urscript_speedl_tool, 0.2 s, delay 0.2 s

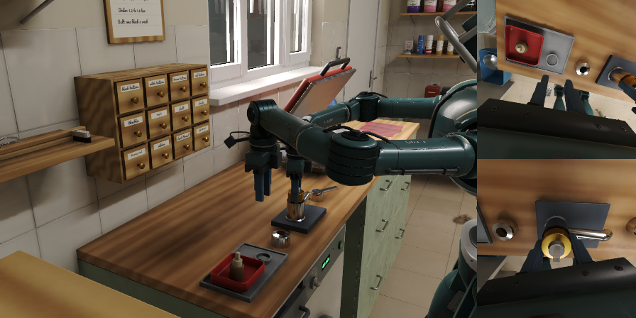R 169 505 1196, 0 100 0, 27 0 96, 47. L 55 414 989, 0 100 1, 46 -1 89, 30. Base. Camera 608, -1 31 95, 100 2 0

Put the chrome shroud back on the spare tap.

speedl(in_tool([0.000, 0.000, 0.000, 0.01, 0.01, 2.03]), a=5) # right
rq_move(168) # right
speedl(in_tool([0.000, 0.000, 0.000, 0.00, 0.00, 0.00]), a=5) # left
rq_move(186) # left
set_base([0.000, 0.000, 0.00])
